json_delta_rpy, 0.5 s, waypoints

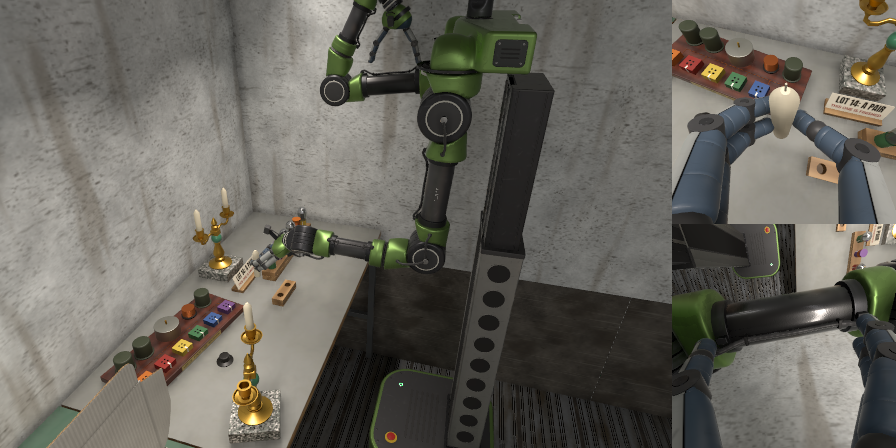R 269 -209 1615, 0 0 -100, 100 0 0, 126, tips 0 -75 146, 12 74 147, -12 74 147. L 617 187 1043, 78 10 -62, 13 -99 0, 14, tips 0 15 144, 12 -15 146, -12 -16 146. Base. Camera 48 1271 1854, 24 -84 -49, -96 -27 -1

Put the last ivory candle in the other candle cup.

{"right": {"position": {"x": 0.2, "y": 0.4, "z": 0.0}, "rotation": {"roll": -0.1, "pitch": 0.0, "yaw": 0.0}}, "left": {"position": {"x": 13.5, "y": 169.1, "z": 122.6}, "rotation": {"roll": 0.1, "pitch": 0.0, "yaw": 16.6}, "grip": 0.00, "thumb": {"thumb_x": 0.0, "thumb_y": -12.5, "thumb_z": -4.7}, "index": {"index_x": 0.0, "index_y": 9.7, "index_z": -3.2}, "middle": {"middle_x": 0.0, "middle_y": 11.7, "middle_z": -4.0}}, "base": {"forward": 0.0, "left": -0.1, "turn_left": 0.0}}
